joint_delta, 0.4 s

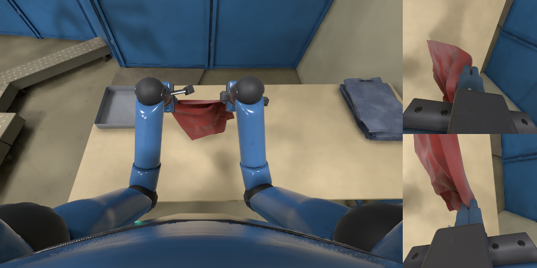R joints -15 16 124 -2 -106 -78, 558 -99 1139, 55 11 -83, 83 -1 55, 4. L joints -13 15 125 -1 -106 103, 555 107 1137, 55 -11 -83, 83 3 55, 3. Torso joints 776. Base. Head 0 60. Camera 97 0 1685, 50 0 -87, 0 -100 0

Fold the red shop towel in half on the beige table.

R518572381509543493501 L517571381503542490502 B500500500 E499500
